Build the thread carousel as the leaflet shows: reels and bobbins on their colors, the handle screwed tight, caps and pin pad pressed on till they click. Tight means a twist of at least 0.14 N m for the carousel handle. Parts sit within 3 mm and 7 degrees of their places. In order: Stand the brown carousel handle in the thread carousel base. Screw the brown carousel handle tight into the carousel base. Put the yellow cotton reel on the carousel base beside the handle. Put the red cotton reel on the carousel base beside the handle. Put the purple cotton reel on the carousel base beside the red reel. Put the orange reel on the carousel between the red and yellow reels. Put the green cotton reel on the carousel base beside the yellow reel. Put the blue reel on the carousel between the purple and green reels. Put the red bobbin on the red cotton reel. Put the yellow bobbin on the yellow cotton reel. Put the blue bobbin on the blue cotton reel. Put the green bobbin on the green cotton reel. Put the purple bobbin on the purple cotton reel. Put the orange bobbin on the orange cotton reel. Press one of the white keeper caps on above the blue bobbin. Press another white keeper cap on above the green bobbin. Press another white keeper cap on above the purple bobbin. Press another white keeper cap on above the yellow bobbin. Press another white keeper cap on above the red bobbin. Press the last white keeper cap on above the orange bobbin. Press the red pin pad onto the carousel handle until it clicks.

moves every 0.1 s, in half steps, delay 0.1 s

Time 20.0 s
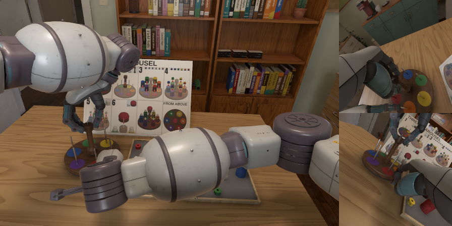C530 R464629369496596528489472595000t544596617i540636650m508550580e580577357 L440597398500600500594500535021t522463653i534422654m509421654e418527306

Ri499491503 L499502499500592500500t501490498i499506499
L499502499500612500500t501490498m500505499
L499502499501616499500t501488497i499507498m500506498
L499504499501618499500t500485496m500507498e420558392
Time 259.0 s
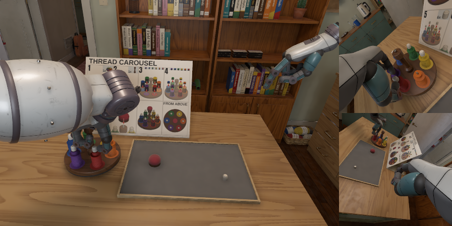C530 R602568417500600500404500528000t544596617i540636650m508550580e691550330 L447611382500600500595500470011t524464633i526419635m509446588e403532287

L510468498500504500500e503484497
L521470498500506500500e506480500
L541474497500512500500
L564480497500516500500
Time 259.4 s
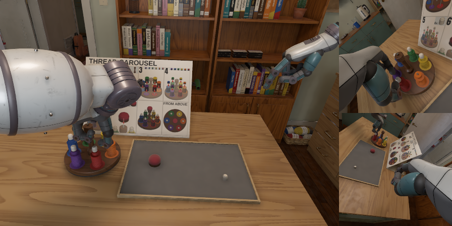C530 R602568417500600500404500528000t544596617i540636650m508550580e691551330 L452604382500600500594500466011t524464633i526420635m509446592e404528287

L586488496500522500500m499500501
L602494494500526500500e528482537
L610500494500530500500e534480543
L612504492500530500500e537482545
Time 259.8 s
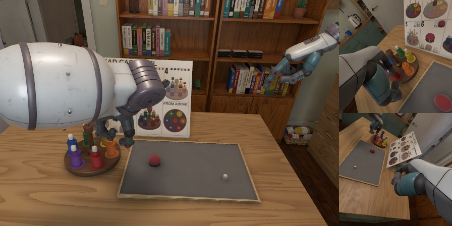C530 R602568417500600500404500528000t544596617i540636650m508550580e691550330 L471602381500600501587501450010t524464633i526420635m508446593e409525294

L612510492499530499500e541488550
L610510494499530499500e541490550
L610512494499530499500e546490551
L610512494500530497500e548492551
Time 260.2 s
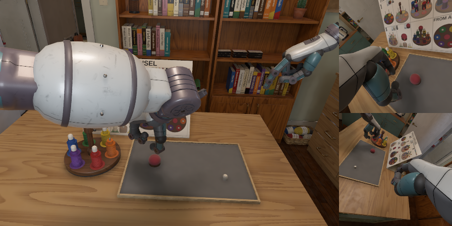C530 R602568417500600500404500528000t544596617i540636650m508550580e691550330 L494604380499600500574501433010t524464633i526420635m508446593e418522304

L612514492500530497500e551492551
L612514492501530499500
L610516494500530500500
L609518495499530499500e558502552
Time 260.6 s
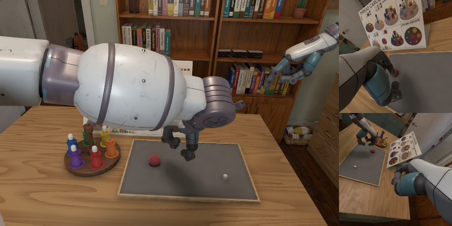C530 R602568417500600500404500528000t544596617i540636650m508550580e691550330 L517607378499600500558501419010t524464633i526420635m508446593e430522316

L607522494500528497500e562502550
L605526494501528499500e561508549
L593528494501524499500e557514545
L578530496500520497500e548514537
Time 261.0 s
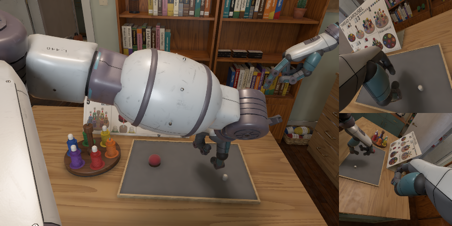C530 R602568417500600500404500528000t544596617i540636650m508550580e691550330 L538612377499600500541501409010t524464633i526420635m508446593e443523326

L555532497500516497500e535518527
L537534499500512497500e523516519
L518534498e515520514
L506526500
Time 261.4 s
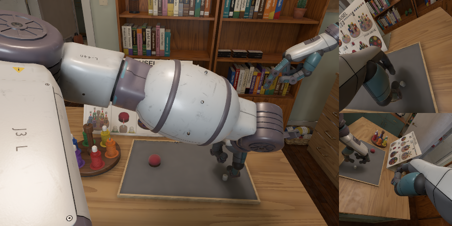C530 R602568417500600500404500528000t544596617i540636650m508550580e691550330 L547618376500600500534500406010t524464633i526420635m508446593e448525330

L500516500
hold
hold
hold
L500510500
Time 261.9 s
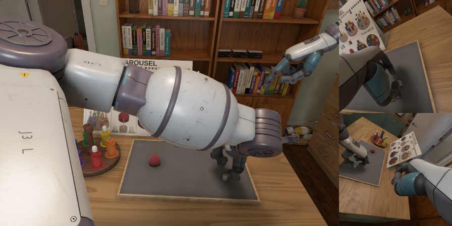C530 R602568417500600500404500528000t544596617i540636650m508550580e691550330 L547621376500600500533500406010t524464633i526420635m508446593e449527331

L500518500
L500526500
L500526500
L500526500
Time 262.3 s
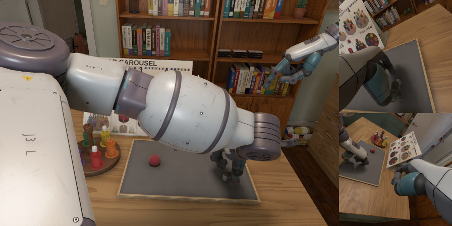C530 R602568417500600500404500528000t544596617i540636650m508550580e691550330 L547624376500600500533500406010t524464633i526420635m508446593e449529332

L500520500t500499500i500501500
L500514500t500496500i500505500e503502503
L500508500
L500504500i501505500
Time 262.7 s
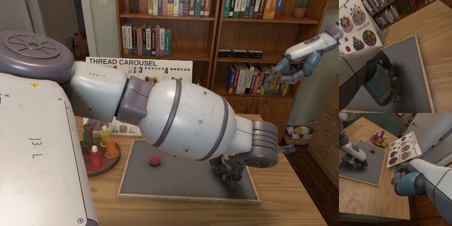C530 R602568417500600500404500528000t544596617i540636650m508550580e691550330 L547628376500600500533500406007t524462633i526422635m508446593e450532333

Lt500498500i501505500
L499500501t500498500
Lt500497500i500505500
Lt500500499i500501499
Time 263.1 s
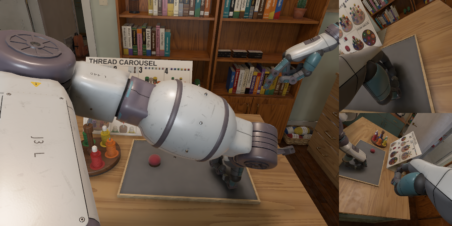C530 R602568417500600500404500528000t544596617i540636650m508550580e691550330 L547629376500600500533500406003t524460633i527427635m508446593e450532333

Lt500498498i500503498m501500497
Lt501495497i501505497m501501496
hold
Lt501493498i501506498m500500496
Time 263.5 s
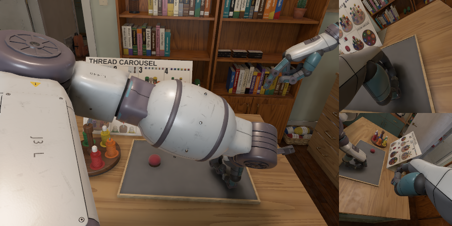C530 R602568417500600500404500528000t544596617i540636650m508550580e691550330 L547629376500600500533500406001t524459632i527428635m509447590e450532333

Lm500500496
Lm500500496
Li501507497m500500496
L500498500m500500496
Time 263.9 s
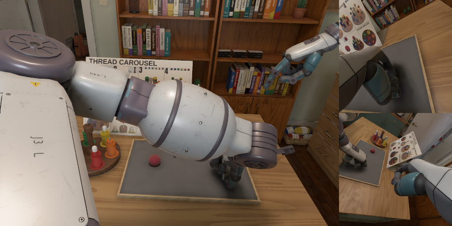C530 R602568417500600500404500528000t544596617i540636650m508550580e691550330 L547629376500600500533500406000t524458632i527428635m509447585e450532333

L499486501
L494472500m500500497
L479462505500502500500
L459458508500504500500m500499498e459474467
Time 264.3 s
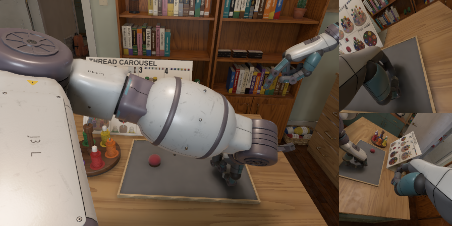C530 R602568417500600500404500528000t544596617i540636650m508550580e691550330 L547626377501600500534500406000t524458633i527428635m509447582e449531332

L434456515500506500500e435470450
L413454520500506500500e422478437
L399458523500508500500m500498499e410488427
L395462525500508500500e407494421
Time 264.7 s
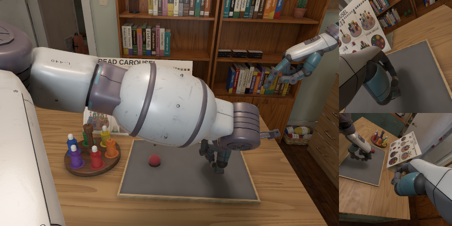C530 R602568417500600500404500528000t544596617i540636650m508550580e691550330 L534617379500600500530500405001t524458633i527428635m509446580e437526323

L390466526500508500500e414500419
L390468526500508500500e420506419
L390470526500508500500e425510419
L390472526500508500500e427528420
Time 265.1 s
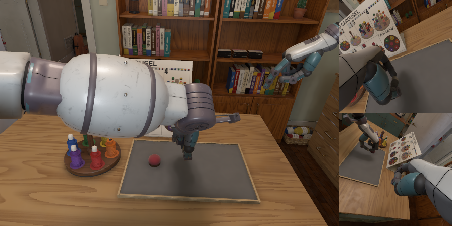C530 R602568417500600500404500528000t544596617i540636650m508550580e691550330 L510609385500600500523500403002t524458633i527428635m509444579e415526303

L388474526500510500500e432542423
L386476528500510500500
L386478525500508500500
L389478525501508501500e460518435
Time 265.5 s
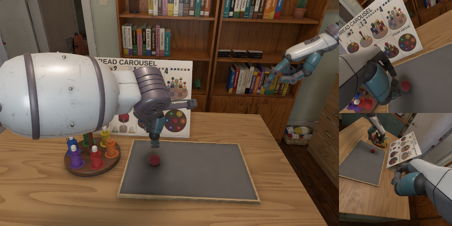C530 R602568417500600500404500528000t544596617i540636650m508550580e691550330 L490604390501600500517500402001t524458633i527429635m509444579e405532291

L393482526501508501500e467512442
L399488523500508500500e473514450
L412498521500506500500e477518460
L426506518500506500500e485516472
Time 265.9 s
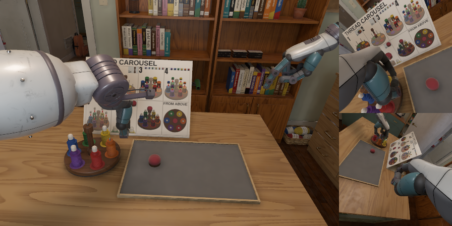C530 R602568417500600500404500528000t544596617i540636650m508550580e691550330 L465601395500600500511500401002t524458633i527429635m509444579e397536277

L449516513
L468522508501502501500
L484526502
L493526502
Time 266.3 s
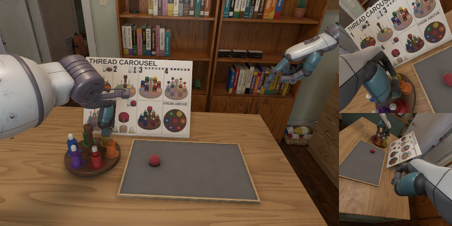C530 R602568417500600500404500528000t544596617i540636650m508550580e691550330 L456603398500600500508500400002t524458633i527429635m509444579e395538274

L500516500
L500506500500500500500
hold
L500500500
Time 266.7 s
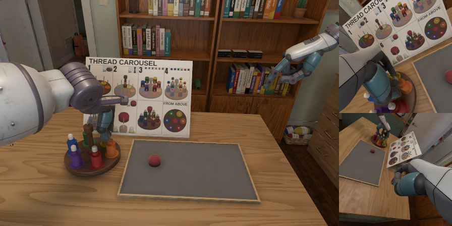C530 R602568417500600500404500528000t544596617i540636650m508550580e691550330 L455607398500600500508500400002t524458633i527429635m509444579e395540274

L500502500
L500504500
L500508500
L500510500
L500512500
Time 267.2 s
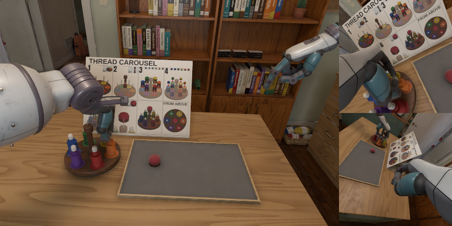C530 R602568417500600500404500528000t544596617i540636650m508550580e691550330 L455608398500600500508500400002t524458633i527429635m509444579e395540274

L500514500
L500512500
L500508500
hold
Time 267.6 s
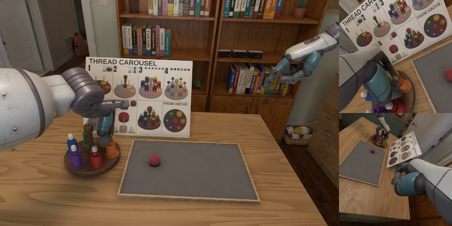C530 R602568417500600500404500528000t544596617i540636650m508550580e691550330 L455611398500600500508500400002t524458633i527429635m509444579e395541275

hold
hold
L499506501t501492497i502509495
L499512501
L500516500t501491497i502510495
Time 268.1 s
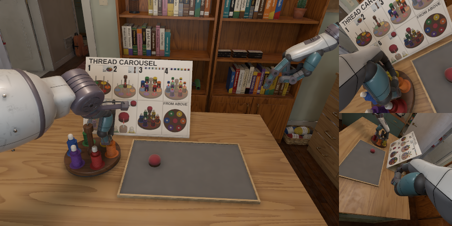C530 R602568417500600500404500528000t544596617i540636650m508550580e691550330 L455611398500600500508500400001t524458633i527429635m509444579e395542275

L500516500
L500518500e500498500
L500518500
hold
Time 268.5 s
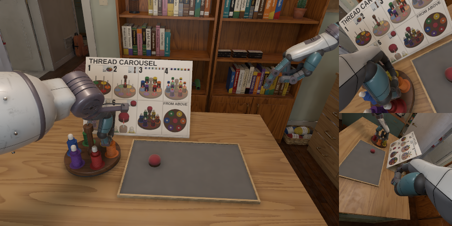C530 R602568417500600500404500528000t544596617i540636650m508550580e691550330 L455612398500600501508501400001t524458632i527429634m509444579e395541275

L500518500
hold
hold
L500508500
L500500500
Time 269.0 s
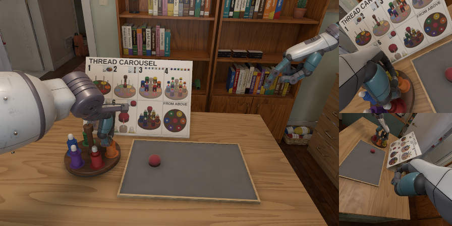C530 R602568417500600500404500528000t544596617i540636650m508550580e691550330 L455612398500600501508501400001t524458632i527429634m509444579e395541275

L500496500
L500492500
L500492500
hold
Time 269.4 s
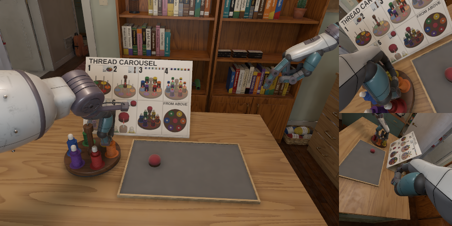C530 R602568417500600500404500528000t544596617i540636650m508550580e691550330 L455611398500600500508500400002t524459633i527429635m509444579e395541275

hold
L500498500t501492497i501507497
L500500500t500497499i500502499
Lt500501500i500499500
hold
Li500499500
Lt500501499
Lt500503499i500497499
Lt500507499i499491499m500501504
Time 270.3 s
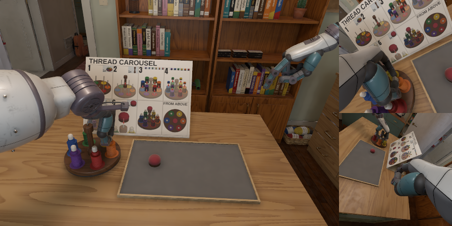C530 R602568417500600500404500528000t544596617i540636650m508550580e691550330 L455611398500600500508500400006t523461633i527427636m509444579e395541275

Lt501505500m500502508
Lt501502500i499495500m500502509
L500498500t501498500m500501509
L500488500t500498500
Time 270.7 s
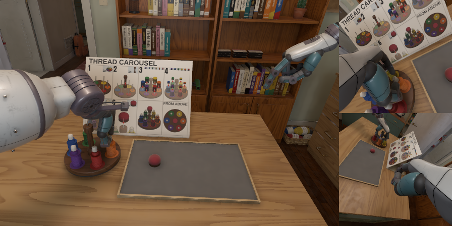C530 R602568417500600500404500528000t544596617i540636650m508550580e691550330 L455611398500600500508500400012t524465633i526419635m509446589e395541275

L500476500m500499504
L507470498
L515472495
L528480493e507482510
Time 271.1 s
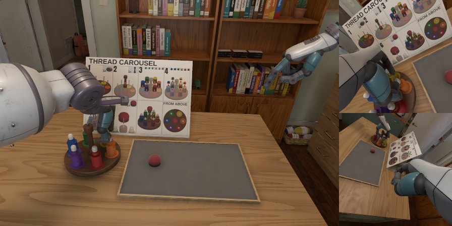C530 R602568417500600500404500528000t544596617i540636650m508550580e691550330 L456606398500600500508500400011t524464633i526419635m509445592e395540275

L538488495
L538492495
L530498495
L514498497
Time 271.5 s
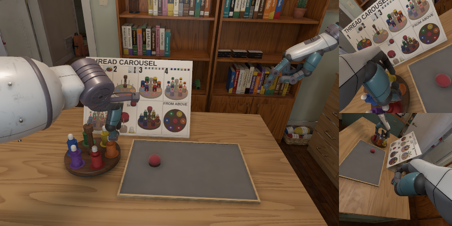C530 R602568417500600500404500528000t544596617i540636650m508550580e691550330 L463604397500600500508500400011t524464633i526419635m509445592e397537277

hold
hold
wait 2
Lt500503504i499495507m499500505
Lt500516516i500480518m498499525
